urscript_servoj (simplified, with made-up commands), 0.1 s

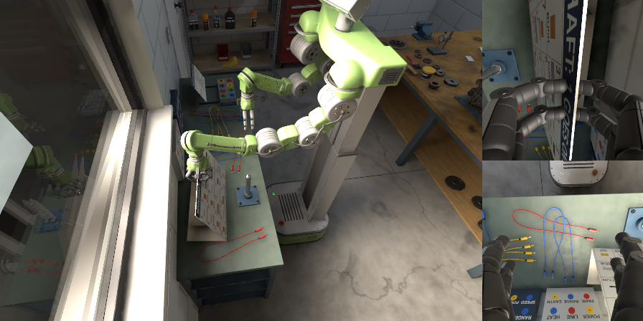R joints -14 -53 96 75 105 165 29, 367 -128 292, 0 0 -100, 0 100 0, 126, tips 18 -74 147, 18 74 147, -18 74 147, -18 -74 147. L joints 1 28 39 42 127 139 -58, 631 205 256, 0 0 -100, 100 -8 0, 1, tips 18 14 129, 18 -3 128, -18 -3 128, -18 14 129. Torso joints 823. Base. Camera 535 922 1250, -8 -62 -78, -99 13 -1
right: servoj([-0.2399, -0.9273, 1.6818, 1.3125, 1.8298, 2.8782, 0.4987])
right: rq_move(0)
right: set_thumb([0.018, -0.074, 0.147])
right: set_index([0.018, 0.074, 0.147])
right: set_middle([-0.018, 0.074, 0.147])
right: set_ring([-0.018, -0.074, 0.147])
left: servoj([0.0144, 0.4829, 0.6804, 0.7289, 2.2186, 2.4181, -1.0168])
left: rq_move(253)
left: set_thumb([0.018, 0.014, 0.129])
left: set_index([0.018, -0.003, 0.128])
left: set_middle([-0.018, -0.003, 0.128])
left: set_ring([-0.018, 0.014, 0.129])
set_torso([0.823])
set_base([0.000, 0.000, 0.0000])

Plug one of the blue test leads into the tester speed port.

right: servoj([-0.2403, -0.9260, 1.6815, 1.3118, 1.8295, 2.8780, 0.4992])
left: servoj([0.0220, 0.3117, 0.8636, 0.7807, 2.1238, 2.5437, -1.1186])
left: rq_move(255)
left: set_thumb([0.018, 0.002, 0.121])
left: set_index([0.018, 0.015, 0.114])
left: set_middle([-0.018, 0.014, 0.116])
left: set_ring([-0.018, -0.005, 0.117])
set_base([0.000, 0.000, 0.0001])
